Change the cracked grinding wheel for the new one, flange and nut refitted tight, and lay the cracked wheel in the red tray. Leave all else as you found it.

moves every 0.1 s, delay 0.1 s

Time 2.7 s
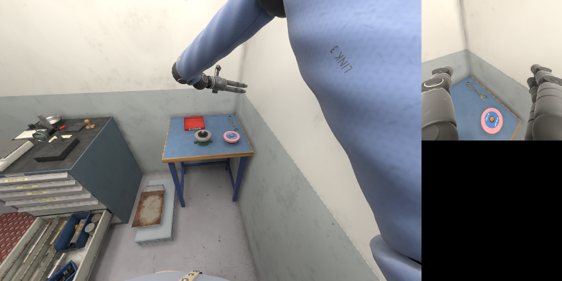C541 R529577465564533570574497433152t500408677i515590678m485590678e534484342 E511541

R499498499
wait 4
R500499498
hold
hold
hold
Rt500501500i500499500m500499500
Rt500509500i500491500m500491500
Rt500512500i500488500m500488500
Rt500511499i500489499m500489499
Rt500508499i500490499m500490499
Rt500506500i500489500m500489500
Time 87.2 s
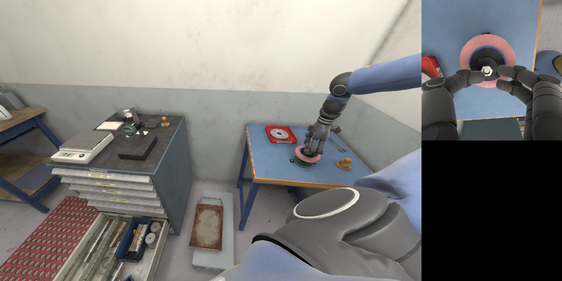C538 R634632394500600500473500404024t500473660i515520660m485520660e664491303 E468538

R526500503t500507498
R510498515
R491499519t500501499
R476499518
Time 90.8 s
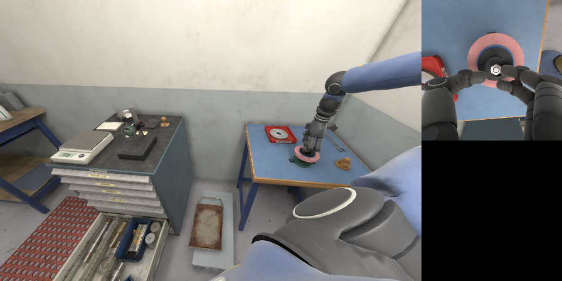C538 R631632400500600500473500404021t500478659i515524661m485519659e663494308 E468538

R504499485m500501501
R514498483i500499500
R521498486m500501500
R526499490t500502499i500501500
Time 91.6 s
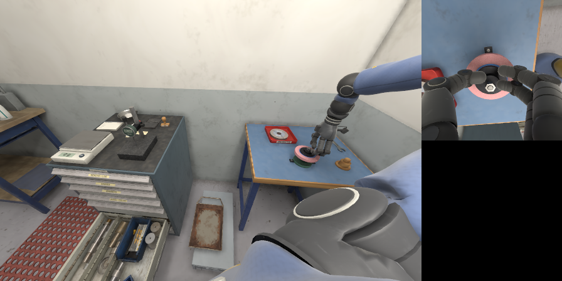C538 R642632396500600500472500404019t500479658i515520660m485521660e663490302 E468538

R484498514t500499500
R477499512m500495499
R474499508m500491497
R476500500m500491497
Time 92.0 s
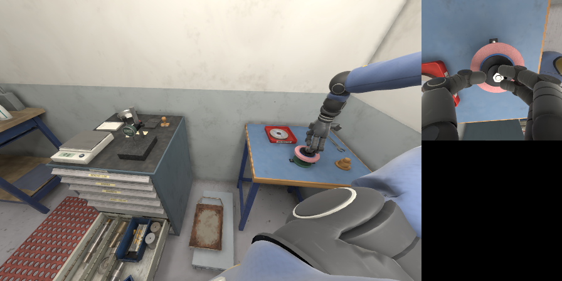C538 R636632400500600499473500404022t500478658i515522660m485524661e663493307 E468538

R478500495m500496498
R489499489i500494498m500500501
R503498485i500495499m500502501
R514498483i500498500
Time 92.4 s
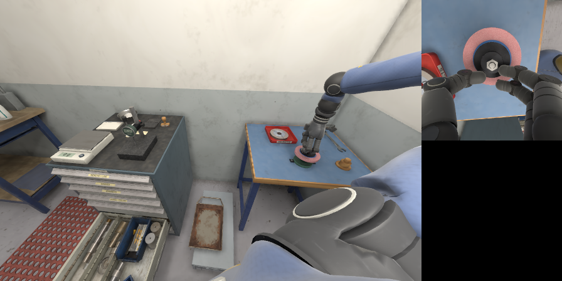C538 R630633397500600500472500404020t500478658i515521660m485519660e663493307 E468538

R521499486i500501500
R526499490i500501500
R524500497t500505499e503503497
R517500505t500505499
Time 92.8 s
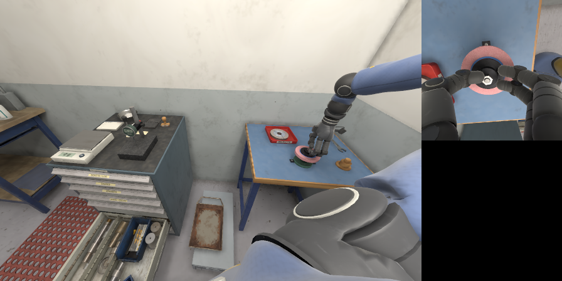C538 R639632393500600500473500404022t500476659i515520660m485520660e663490302 E468538

R506499512t500502500
R495499514t500499500
R484498514t500499500
R476499512
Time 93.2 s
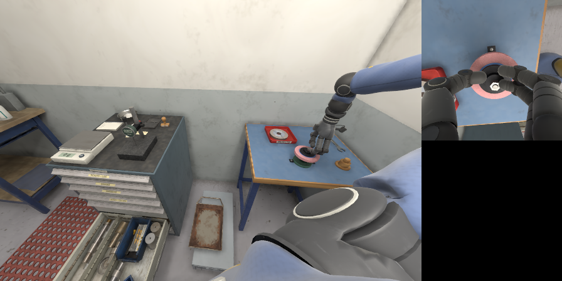C538 R641633398500600499473499404023t500478659i515520660m485527662e664492304 E468538

R473500508m500491497
R476500500m500491497
R478500495m500497499
R489499489i500494499m500500501
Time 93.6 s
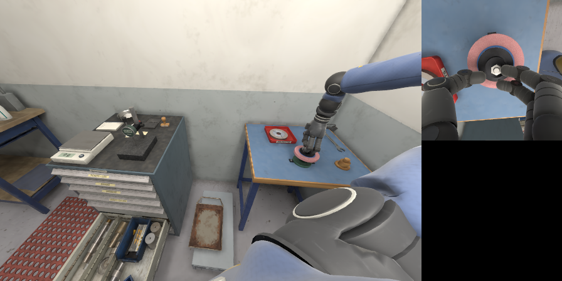C538 R631633400500600500473500404021t500478658i515524661m485519659e663494308 E468538

R503498485i500496499
R514498484i500499500m500501500
R522498487
R526499492i500501500
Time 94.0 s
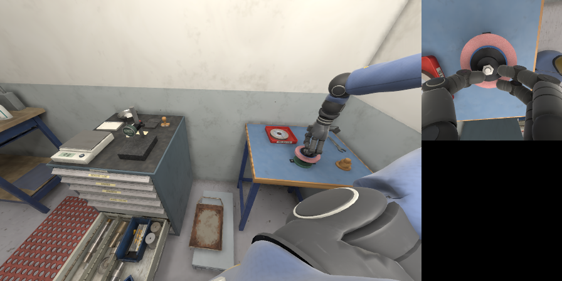C538 R633633395500600500473500404023t500474660i515520660m485520660e664492304 E468538

R523500498t500505498
R516500503t500504499
R496499506t500501500
R480498507
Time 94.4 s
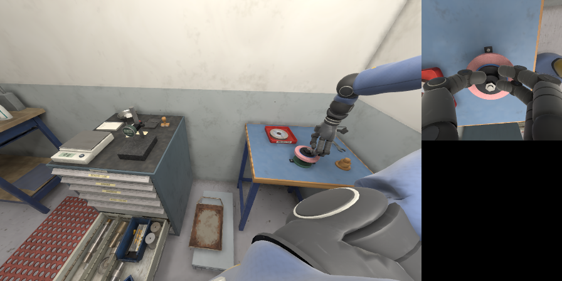C538 R641633395500600500472500404019t500479658i515520660m485520660e663490302 E468538

R481498504
R492498501
hold
hold
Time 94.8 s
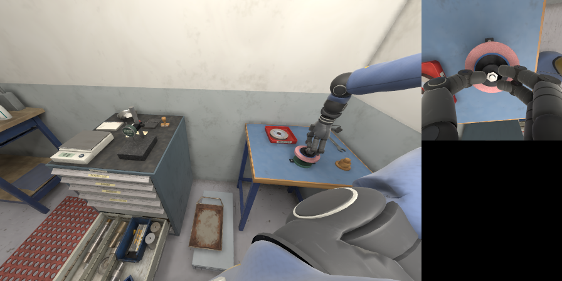C538 R636633397500600500472500404019t500479658i515521660m485520660e664492304 E468538

R500499498t500504500i500496500m500496500
R499500499500499500500i500495500m500495500
Rt500504500i500495500
R500499499500500500500t500500499i500499499m500500499
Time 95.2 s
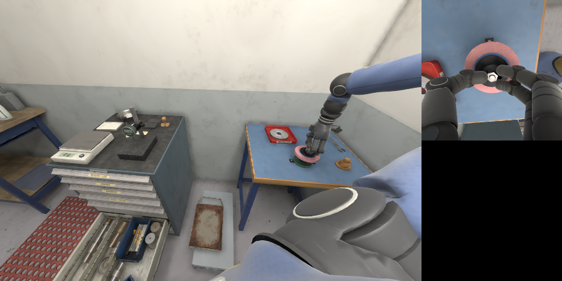C538 R636633397500600500473500404013t500482658i515517660m485517660e663492305 E468538

R500499498t500505497i500497498m500497498
Rt500509494i500493496m500493496
Rt500507496i500495497m500494497
R499499498500503500500
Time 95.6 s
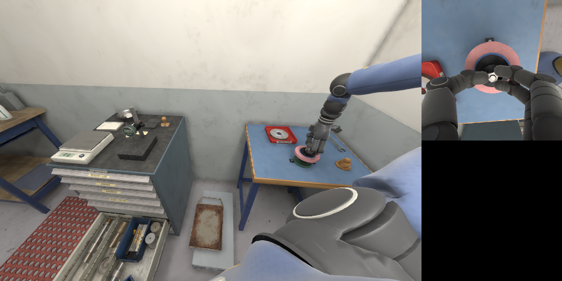C538 R636633397500600500473500404008t500483657i515513658m485515659e663492305 E468538

R499498498500520500500
R500498498500539500500t500509497i500495499m500493498
R500499498500550500500t500508497i500496499
R499499498500551499500t500507498m500495499e510519498
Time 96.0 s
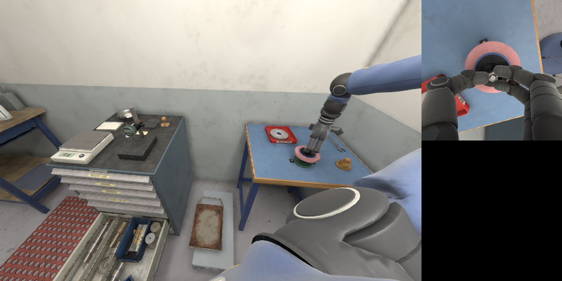C538 R636633397500600499440499420006t500484657i515512658m485514659e665494304 E468538

R499500498500551499500t500505498i500497499
R499500498500552499500t500504498i500498499m500497499
R499500498500552500500t500502500i500499500m500498500
R499500499501551500500t500501500i500500499m500499500
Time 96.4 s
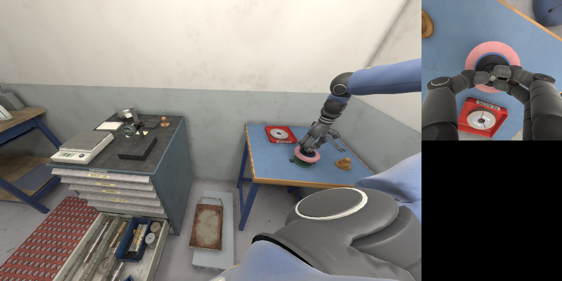C538 R636633397500600499402500481006t500484658i515512658m485514659e668500303 E468538

R499500499501551500500i500501500
R499500500500551499500t500500501m500500501
R499500500500552500500
R499499501500551500500m500499500
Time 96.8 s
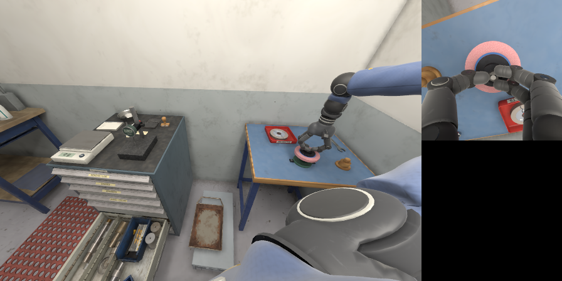C538 R636633397500600500414500551007t500484658i515513658m485514660e670504302 E468538

R499499500500551500500t500501499i500501501m500499499e506517502
R499500501500536500500
R500500501500516500500
Rt500503499i500500501
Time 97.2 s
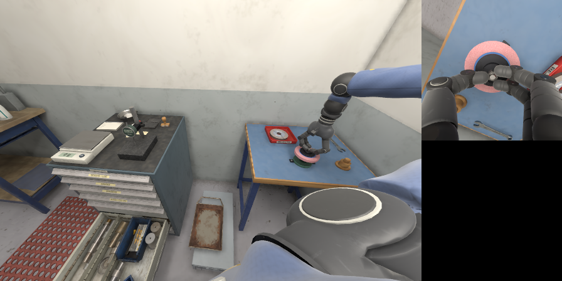C538 R636633397500600500456500590008t500483658i515514658m485514659e673509301 E468538

hold
hold
hold
hold
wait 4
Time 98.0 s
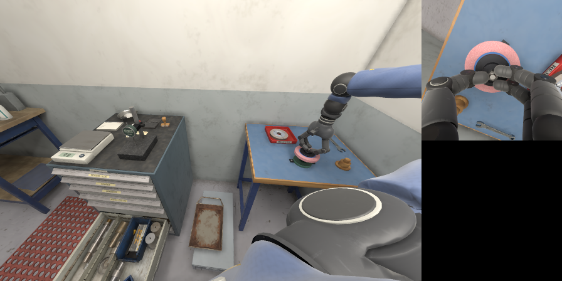C538 R636633397500600500457500590008t500483658i515514659m485513659e673509301 E468538

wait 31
Rt500501501i500502502m500502501
Rt500489510i500514510m500513509
Rt500474516i500526515m500530517
R499498500t500466516i500529514m500535516
R499496499t500465512i500529511m500535512
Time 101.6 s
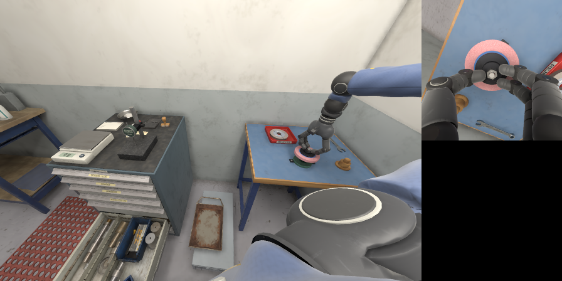C538 R636632397500600500457500590033t500473668i515528669m485527670e673509301 E468538

R501490500500498500500t500480504i500520506m500518504e494488502
R505481503500491500500t500496500i500509502m500505500e490476502
R508481506500483500500t500502499i500502501m500499500e490479505
R512485510500476500500
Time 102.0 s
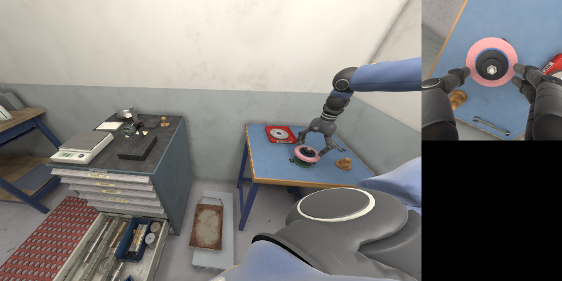C538 R637628398500600499450501586086t500445677i515553678m485554678e670504300 E468538

R517492514500467500500
R522498517500460500500
R524500519500456500500
R524499519501456499500
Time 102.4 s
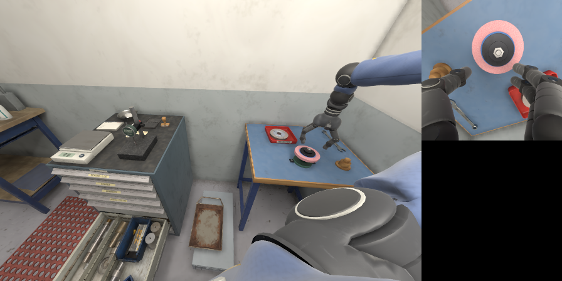C538 R645626404500600499414501552083t500447676i515552678m485553678e667499304 E468538

R523498519501456499500
R523498518500456499500
R523498518500455499500
R524499519500455499500
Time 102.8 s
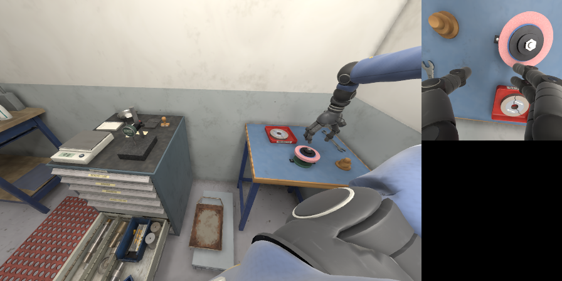C538 R655626413501600499401501490083t500447676i515552678m485552678e663495311 E468538

R525499519500455500500
R525499519500454500500
R525498519500453499500
R525498520500453499500
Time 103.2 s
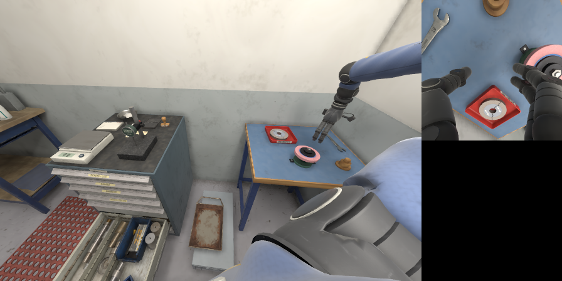C538 R665626421501600499428500431083t500447676i515552678m485552678e657492319 E468538

R525499520500452500500
R525499520500452500500
R526499520500452499500
R527498521500450499500
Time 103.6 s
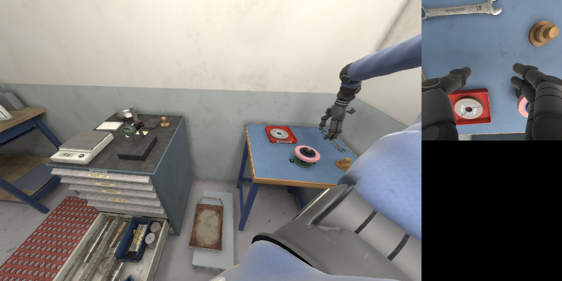C538 R676627430502600499489499401083t500447676i515552678m485552678e649489330 E468538

R527498521500450500500
R527498521499450500500
R527500521499450499500
R527501521500450499500
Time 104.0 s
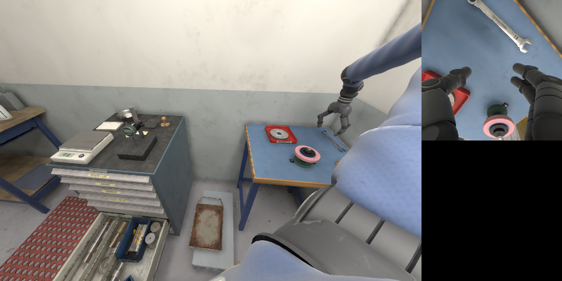C538 R688627440503600498557497418083t500447676i515552678m485552678e638488344 E468538

R527502520500450500500
R526508519499452500500
R523514518499456499500
R516517511500470499500
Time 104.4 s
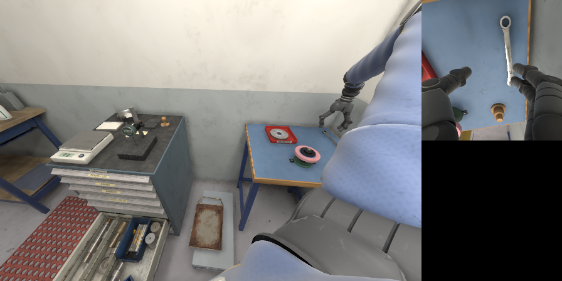C538 R699630449504600498597496475083t500447676i515552678m485552678e630495357 E468538

R507515504501486500500
R502508499
hold
hold
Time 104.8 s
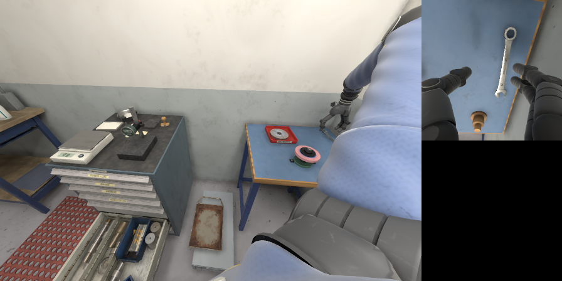C538 R702635451504600499600496495083t500447676i515552678m485552678e629502362 E468538

hold
R501505496
R504512494500500501500
R507519490500500502500
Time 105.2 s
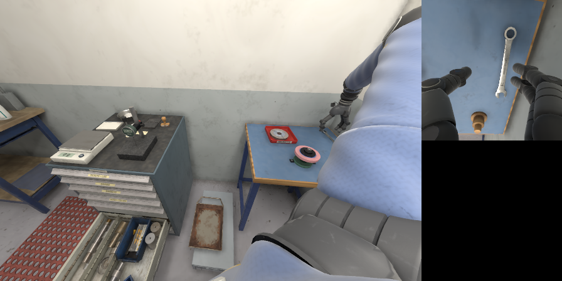C538 R703637451504600499600496495083t500447676i515552678m485552678e630502362 E468538

R508522490501500503500
R507524490501501503500
R505522492
R502518495
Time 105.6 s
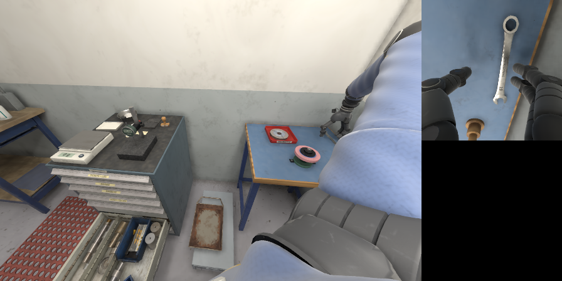C538 R706647447500600499600500494083t500447676i515552678m485552678e635509361 E468538

R498513498
R494508498
R490504499
R485500499
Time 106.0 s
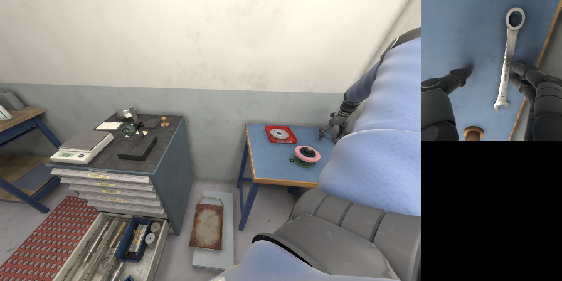C538 R705652447501600500600499494083t500447676i515553678m485553678e636512361 E468538

R483500499m500499500
R483500500
R485500499i500498500
R490500499t500499500m500497500
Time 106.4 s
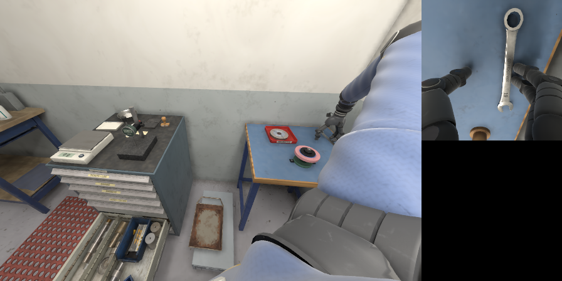C538 R699652448501600500600499494084t500447676i515553678m485554678e634509362 E468538

hold
Ri500498500
Rt500499501i500497500m500496500
R500500498t500504501i500495500m500499500
R504500498500499500500t500511492i500488491
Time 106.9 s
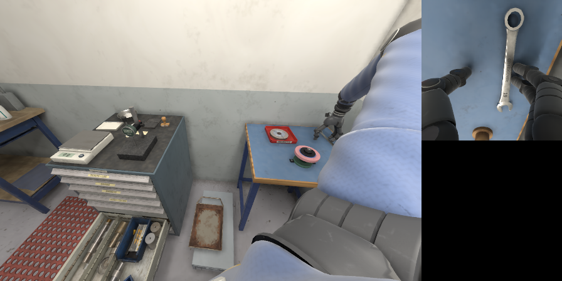C538 R698652448501600500600499494084t500447676i515553678m485553678e633508362 E468538

R510499498500498499500t500512489i500488489m500501500
R514498498500497498500t500511487i500499500
R515497497500497498500t500511488i500508507
R514496497500497498500
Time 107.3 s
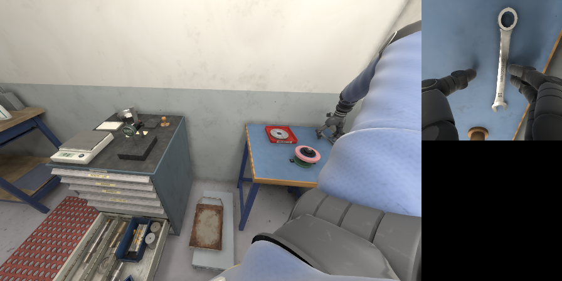C538 R702653447502600499600498496064t500460666i515541670m485552678e634510362 E468538

R512496497t500505496
R507497498500499499500
R502499498
R499500498
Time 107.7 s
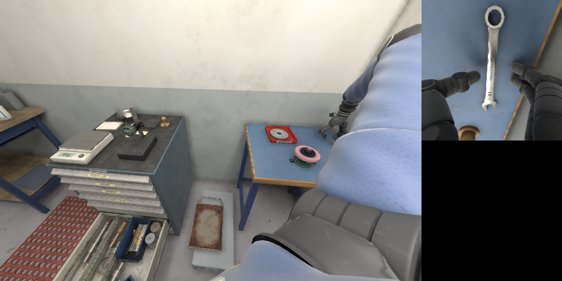C538 R707652447504600499600496499061t500468659i515549678m485553678e634511363 E468538

R499500498t500502504i500496500m500496500
R499500499t500504507i500486499m500486499
R499500499t500493505i500493493m500493498
R499500498t500499496i500489483m500489486
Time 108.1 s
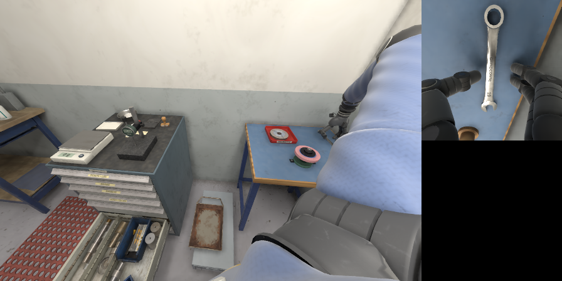C538 R707653447504600499600496499055t500469662i515545677m485549678e634512363 E468538

R499501498i500493484m500490483
Ri500492490m500490486
R499500499i500493497m500490494
Rm500497499
